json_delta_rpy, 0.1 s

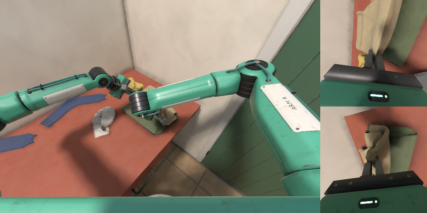R 555 10 964, 56 -29 -78, -60 51 -62, 10. L 672 154 965, 39 -49 -78, -60 50 -62, 8. Base. Head 0 48. Camera 135 2 1452, 67 0 -75, 0 -100 0

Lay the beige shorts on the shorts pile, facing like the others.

{"right": {"position": {"x": -6.2, "y": 4.9, "z": -8.4}, "rotation": {"roll": -0.9, "pitch": -1.1, "yaw": 0.0}, "grip": 0.05}, "left": {"position": {"x": -5.9, "y": 4.9, "z": -8.4}, "rotation": {"roll": -0.8, "pitch": -1.1, "yaw": 0.1}, "grip": 0.05}}
